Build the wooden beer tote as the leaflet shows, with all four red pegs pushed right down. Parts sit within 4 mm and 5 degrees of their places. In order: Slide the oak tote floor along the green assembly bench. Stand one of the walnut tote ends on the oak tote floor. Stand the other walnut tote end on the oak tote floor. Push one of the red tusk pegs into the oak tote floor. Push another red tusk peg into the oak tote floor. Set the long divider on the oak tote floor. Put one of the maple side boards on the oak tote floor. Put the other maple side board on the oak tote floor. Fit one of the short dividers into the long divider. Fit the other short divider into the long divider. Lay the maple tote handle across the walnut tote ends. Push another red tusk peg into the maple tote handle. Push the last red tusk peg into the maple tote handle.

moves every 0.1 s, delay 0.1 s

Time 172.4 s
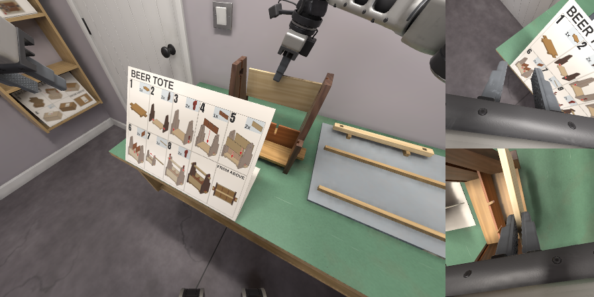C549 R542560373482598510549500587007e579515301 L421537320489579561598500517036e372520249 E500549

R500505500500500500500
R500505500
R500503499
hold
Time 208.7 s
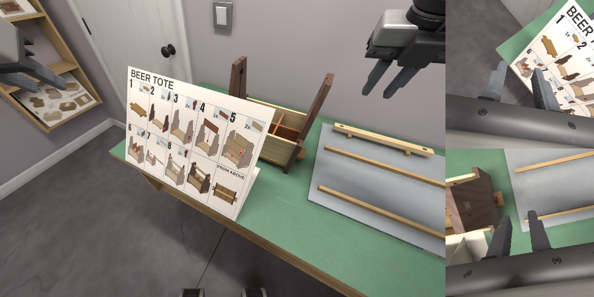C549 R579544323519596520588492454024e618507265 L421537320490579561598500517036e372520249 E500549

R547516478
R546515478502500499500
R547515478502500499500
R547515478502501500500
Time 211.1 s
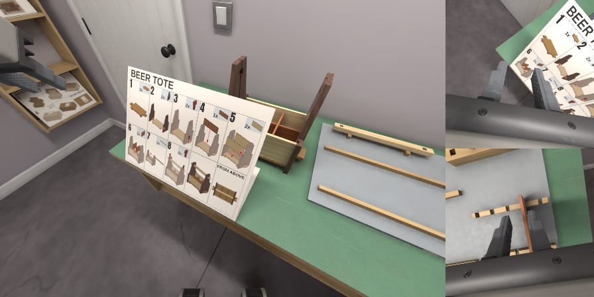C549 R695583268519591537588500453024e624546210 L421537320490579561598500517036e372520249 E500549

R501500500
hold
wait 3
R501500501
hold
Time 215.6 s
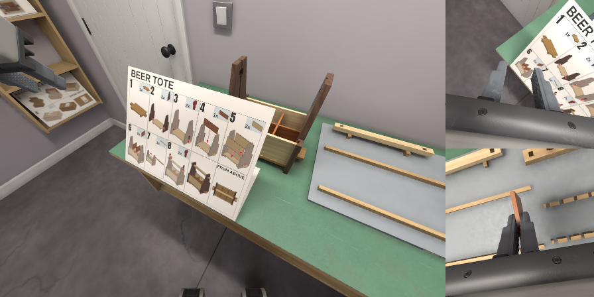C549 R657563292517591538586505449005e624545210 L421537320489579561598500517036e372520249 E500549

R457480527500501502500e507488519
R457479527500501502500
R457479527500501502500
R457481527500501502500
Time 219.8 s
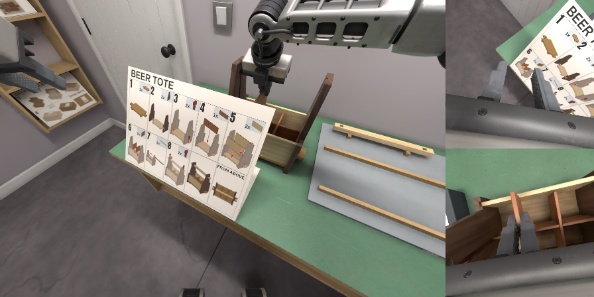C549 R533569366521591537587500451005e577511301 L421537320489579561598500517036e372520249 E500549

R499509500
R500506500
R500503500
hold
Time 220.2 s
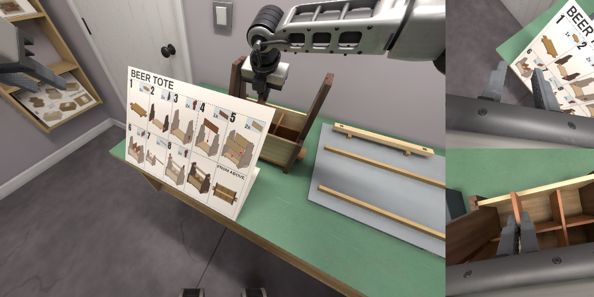C549 R533572366521591537587500451005e577512301 L421537320489579561598500517036e372520249 E500549

hold
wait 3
R500500499
hold
hold
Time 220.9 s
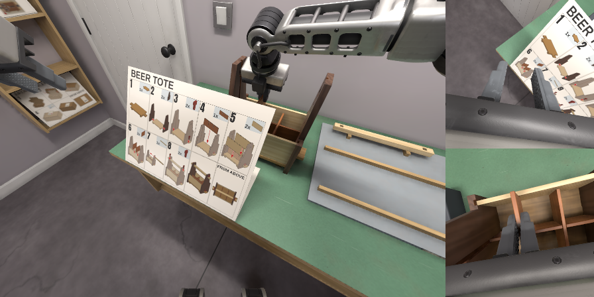C549 R533572366521591537587500451005e577512301 L421537320489579561598500517036e372520249 E500549

hold
R500505500
R500511500
R500517500
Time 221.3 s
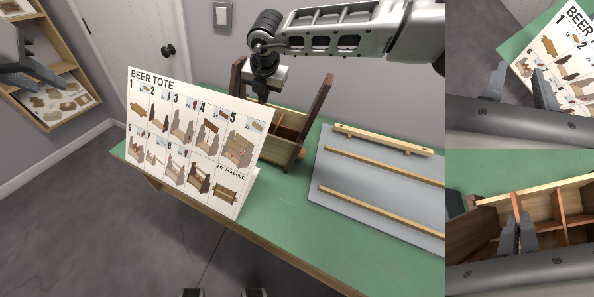C549 R533574366521591537587500451005e577513301 L421537320489579561598500517036e372520249 E500549

R500519500
R500518500
R500515500
R500514500
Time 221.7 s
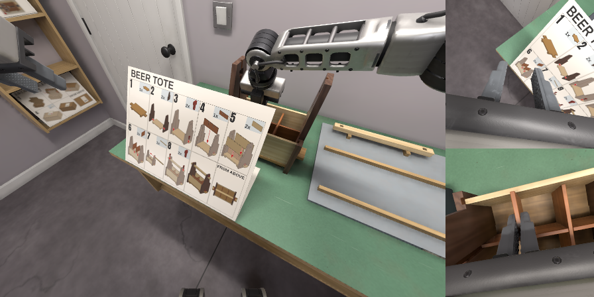C549 R533582366521591537587500451005e577516302 L421537320489579561598500517036e372520249 E500549

R499515500
R500514500
R500514500
R500511500
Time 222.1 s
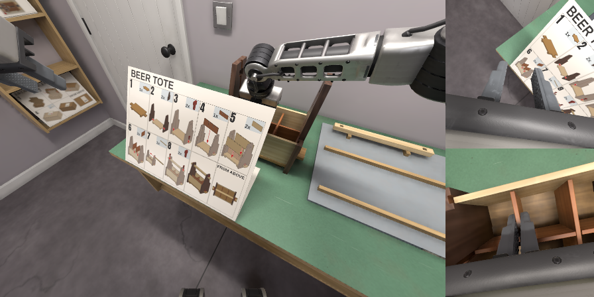C549 R533588366521591537587500451005e577520303 L421537320489579561598500517036e372520249 E500549

R500507500
hold
R500501499
hold
hold
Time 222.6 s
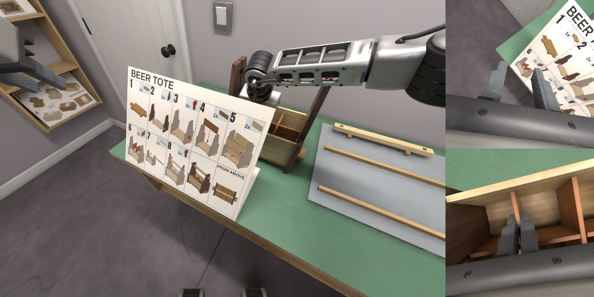C549 R533590366521590537587500451005e576521303 L421537320489579561598500517036e372520249 E500549

R500501500500500500519
hold
R500501500
hold
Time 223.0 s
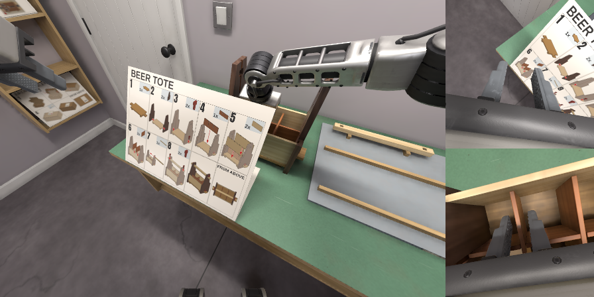C549 R533591366521590537587500451024e576521303 L421537320489579561598500517036e372520249 E500549

hold
hold
R500495500
R500486500
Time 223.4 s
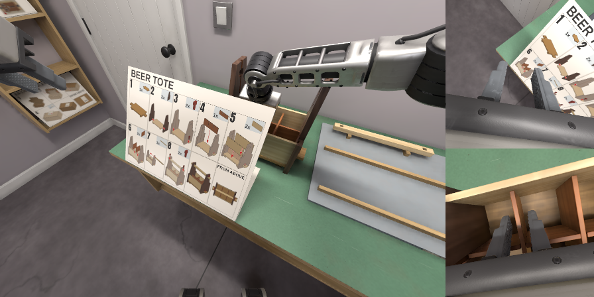C549 R533591366521590537587500451024e576521303 L421537320489579561598500517036e372520249 E500549

R502477500
R505471501500502500500
R512468502500505501500
R520468503500508501500
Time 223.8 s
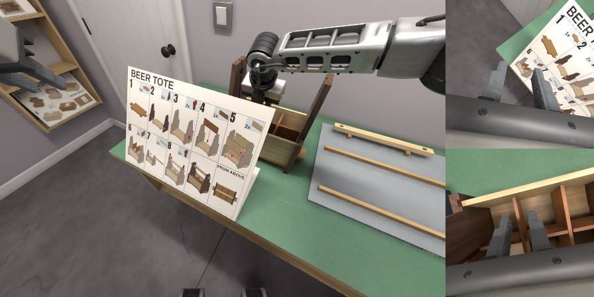C549 R534580366521590537586500449024e578517302 L421537320489579561598500517036e372520249 E500549

R528468503499511502500
R534464504499514502500
R537460504500515502500
R538460503500515502500
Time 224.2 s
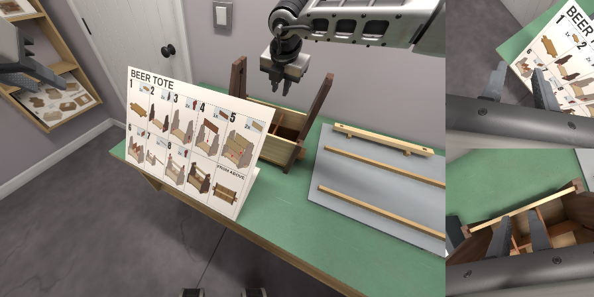C549 R547565367525591532576502435024e583511299 L421537320490579561598500517036e372520249 E500549

R538460503500515502500
R538460504500515502500e504483492
R537461504499516503500
R537463502499516503500
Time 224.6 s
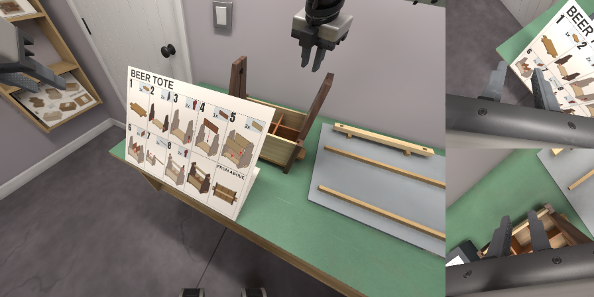C549 R566545369528593525556505417024e587503294 L421537320489579561598500517036e372520249 E500549

R537470497500515502503
R539480490500516502500
R540493481500517502504
R539505473500518502500
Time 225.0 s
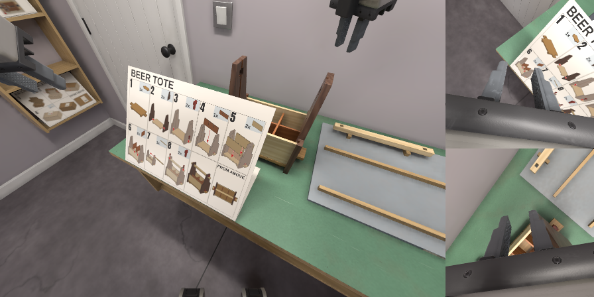C549 R581535366529594518537507407031e590500292 L421537320490579561598500517036e372520249 E500549

R539513468499518503504
R540516466499518503500
R540517465499518503504
R539518464500518503500
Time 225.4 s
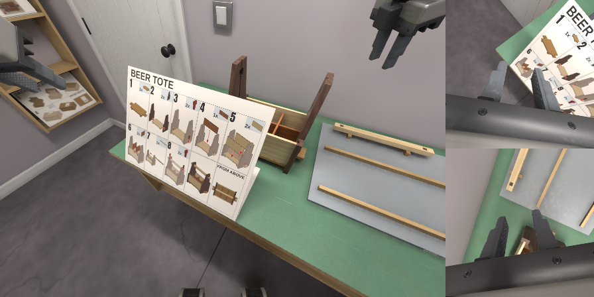C549 R600542350529595509506507400039e608504279 L421537320490579561598500517036e372520249 E500549

R536517466499517503504
R532514470499515502500
R525511478499512502500
R516507485499508501500
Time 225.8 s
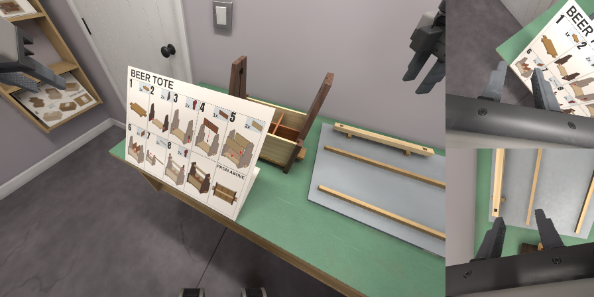C549 R613548338527596503485507401043e616509269 L421537320490579561598500517036e372520249 E500549

R509504492500504500500
R503501497500502500500
hold
hold
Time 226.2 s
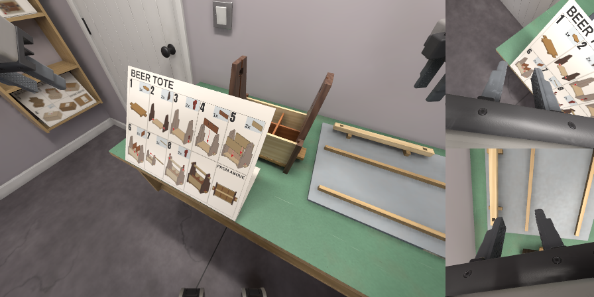C549 R616549335526597501479506402043e619511266 L421537320489579561598500517036e372520249 E500549

hold
B500500504
B500500516
B500500533
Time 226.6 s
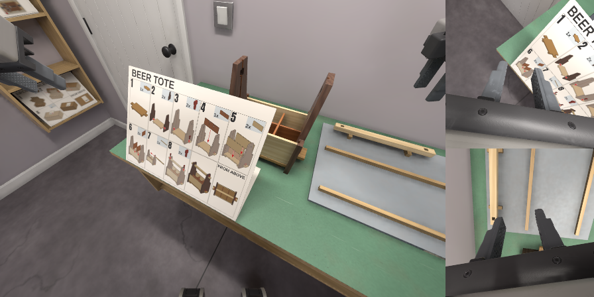C549 R616549335526597500479506402043e619511266 L421536320489579561598500517036e371520249 E500549

R499500501 B500500548
R498500501 L498500499 B500500559
R499500501500499500500e499496500 B500500565
B500500566
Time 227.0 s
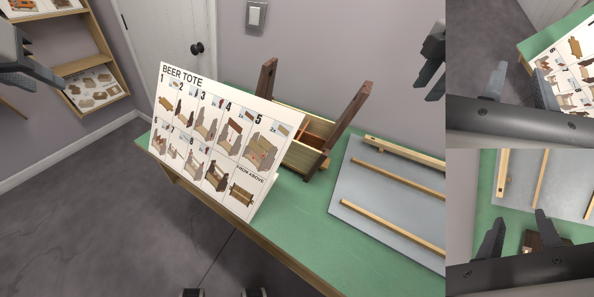C549 R616550335526597500479506402043e620511263 L421536320489579561598500517036e372520252 E500549

R500499500 B500500561
B500500552
B500500539
R501500499 L501500500 B500500523
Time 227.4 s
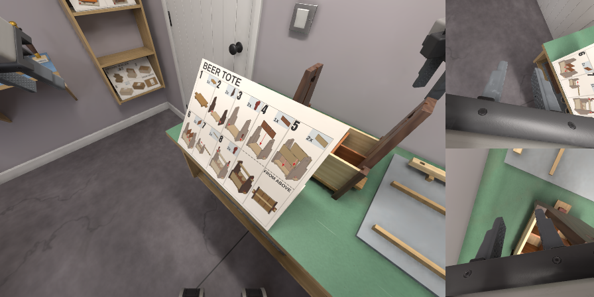C549 R616549335526597501480506402043e619510264 L421537320490579561598500517036e372520250 E500549

hold
R502501499 L502500501
hold
hold
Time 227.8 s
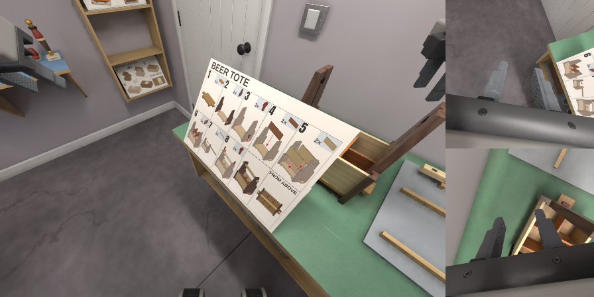C549 R616549335526597501480506402043e619510266 L422537320489579561598500517036e371520249 E500549

hold
R503503499500501500500
R508508497500503500500
R514515495500506501500
R520521493500509502500
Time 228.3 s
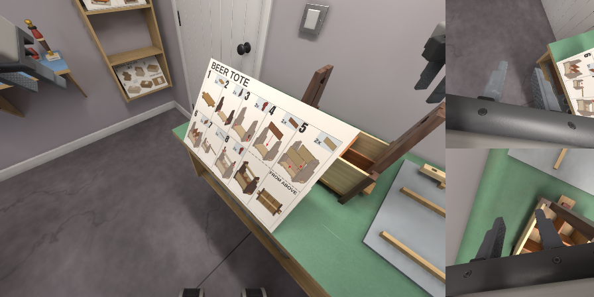C549 R619552334526597500477506403043e620512264 L422537320489579561598500517036e372520249 E500549

R527528490500512502500
R531533489500514502500
R533534489500515502500
R533534488500515502500
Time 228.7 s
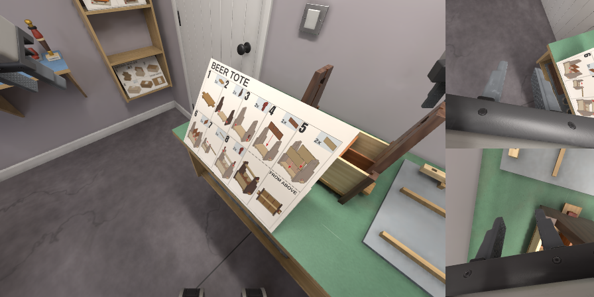C549 R629563330523597496461505408043e623516261 L422537320490579561598500517036e372520249 E500549

R533535488500514502500
R532535488500514502500
R532534488500515502500
R531533489500514502500
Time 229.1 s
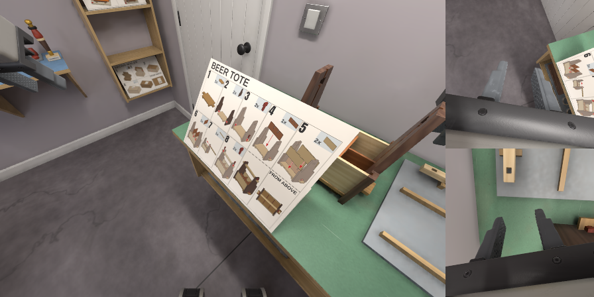C549 R645580324517598490439503421043e624523258 L422537320490579561598500517036e372520249 E500549

R528529491500512502500
R523524493500510501500
R516516495500507501500
R509509496500504500500
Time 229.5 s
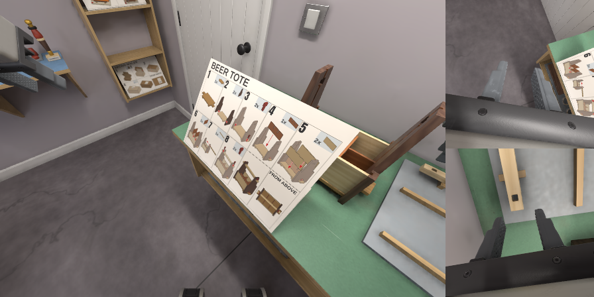C549 R656591321513598487427501431043e624526261 L422537320490579561598500517036e372520249 E500549

R504504498500502500500
hold
hold
hold
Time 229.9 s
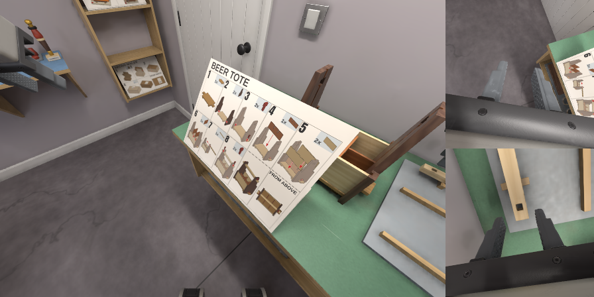C549 R658594319511598487424500435043e623527262 L422537320489579561598500517036e372520249 E500549

R500504500
R500510500
R500518501
R500524501
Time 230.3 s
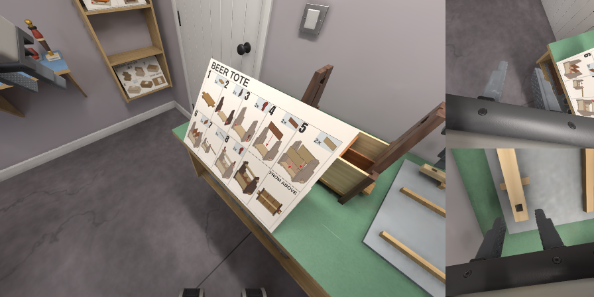C549 R658598320511598487424500434043e623528263 L422537320489579561598500517036e372520249 E500549

R500525500
R500521500e497504505
R500513500
R500506500
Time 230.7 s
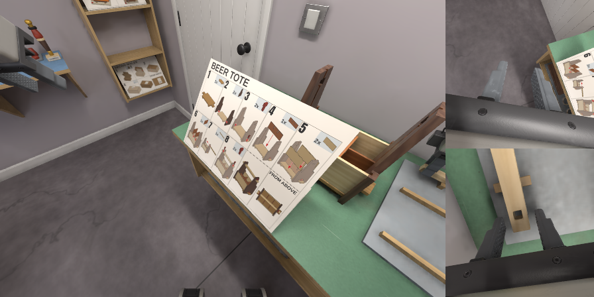C549 R658607320512598487424500434043e622531265 L422537320489579561598500517036e372520249 E500549

hold
hold
R500500500500499500466
hold
